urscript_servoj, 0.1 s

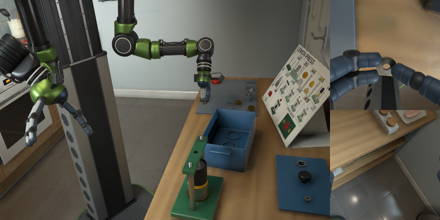R joints 33 -11 135 41 -105 53, 455 -356 333, 67 -24 -71, 1 -95 32, 126, tips 0 -75 146, 12 74 147, -12 74 147. L joints 40 -17 106 40 -94 84, 324 330 90, 0 0 -100, 53 -85 0, 11, tips 0 16 128, 12 -12 130, -12 -14 131. Torso joints 828. Base. Camera 1102 -579 707, -67 58 -47, 69 72 -9
servoj([0.5826, -0.1933, 2.3574, 0.7184, -1.8360, 0.9212]) # right
rq_move(0) # right
set_thumb([0.000, -0.075, 0.146]) # right
set_index([0.012, 0.074, 0.147]) # right
set_middle([-0.012, 0.074, 0.147]) # right
servoj([0.6916, -0.2980, 1.8436, 0.6948, -1.6377, 1.4590]) # left
rq_move(232) # left
set_thumb([0.000, 0.016, 0.128]) # left
set_index([0.012, -0.012, 0.130]) # left
set_middle([-0.012, -0.014, 0.131]) # left
set_torso([0.828])
set_base([0.000, 0.000, 0.0000])

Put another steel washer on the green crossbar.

servoj([0.4576, -0.2873, 1.8917, 0.7091, -1.5399, 1.6681]) # left
rq_move(255) # left
set_thumb([0.000, 0.013, 0.127]) # left
set_index([0.012, -0.010, 0.129]) # left
set_middle([-0.012, -0.011, 0.130]) # left
set_base([0.000, 0.000, -0.0003])
